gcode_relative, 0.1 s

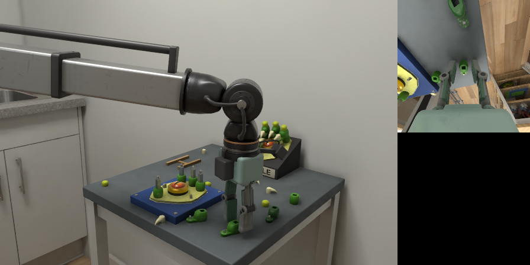R 513 -727 28, 0 0 -100, -28 -96 0, 34. Base. Camera 1 -1083 366, 72 64 -27, 67 -74 1

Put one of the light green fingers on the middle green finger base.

G91 G1 X-0.3 Y-0.7 Z-0.5
